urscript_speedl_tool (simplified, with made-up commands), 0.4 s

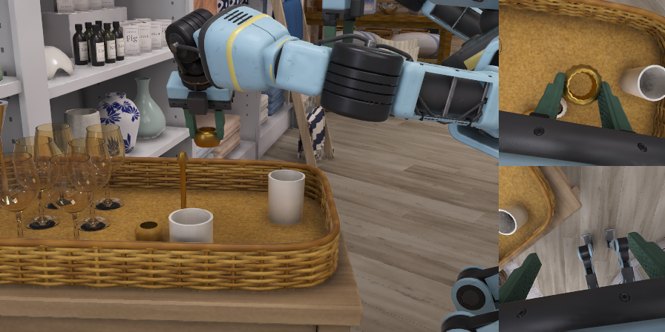R 192 173 1270, 0 100 0, 43 0 90, 110. L -76 295 1074, 6 90 44, 99 0 -14, 41. Camera 483, 0 32 95, 100 -1 0

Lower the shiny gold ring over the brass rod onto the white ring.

right: speedl(in_tool([0.000, 0.000, 0.000, 0.00, 0.00, 0.00]), a=5)
right: rq_move(0)
left: speedl(in_tool([-0.100, -0.062, -0.128, -0.05, 0.01, 0.10]), a=5)
left: rq_move(172)
